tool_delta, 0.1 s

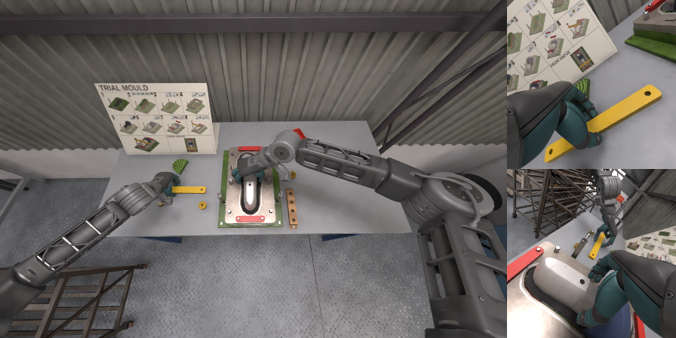R -14 588 252, 0 100 -1, -100 0 -1, 66, tips 15 7 124, 24 87 125, 7 87 126, -10 40 66. L -327 667 246, 0 100 0, 2 0 -100, 29, tips 14 -23 124, 23 -67 126, 7 -68 125, -10 -43 56. Base. Head 0 63. Camera 673, 0 89 45, 100 0 0

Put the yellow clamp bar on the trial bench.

R500500515500500500493t500507500i500494500m500494500r500500500 L500500499500500500517t500508499i500491499m500492500r500503506 B500500500 E500500
